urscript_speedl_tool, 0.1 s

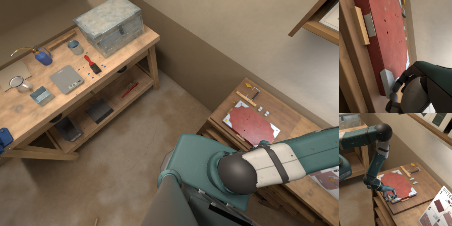R 569 852 76, 47 82 -34, 58 0 81, 0, tips 18 34 107, 19 53 108, 6 43 72. Camera 907, 0 93 36, 100 0 0

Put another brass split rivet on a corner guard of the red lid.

speedl(in_tool([-0.003, 0.010, -0.016, 0.00, 0.00, 0.00]), a=5)
rq_move(255)
set_thumb([0.000, 0.000, 0.000])
set_index([0.000, 0.000, 0.000])
set_middle([0.000, 0.000, 0.000])
